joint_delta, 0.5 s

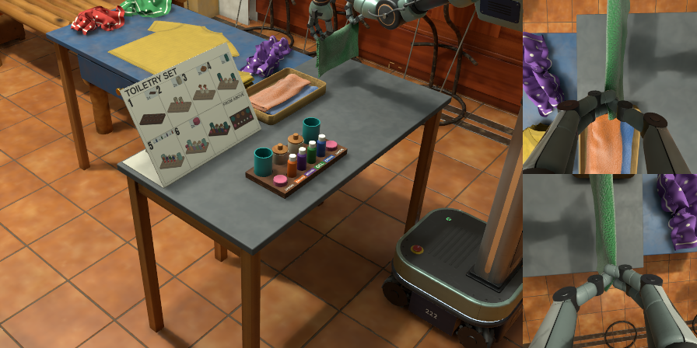R joints 49 -9 48 6 -90 6, 671 -98 175, 10 22 -97, 99 0 10, 0, tips 0 -4 142, 12 0 142, -12 11 145. L joints 50 -9 47 6 -90 6, 673 98 175, 10 -22 -97, -100 0 -10, 0, tips 0 5 143, 12 0 142, -12 -9 146. Torso joints 788. Base. Camera -570 1774 1117, 54 -59 -60, -74 -68 1

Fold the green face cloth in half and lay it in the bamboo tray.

R496501488500516497500t500514492i500494497m500486495 L501501477501521497500t500485492i500505498m500515494 T551 B500500500
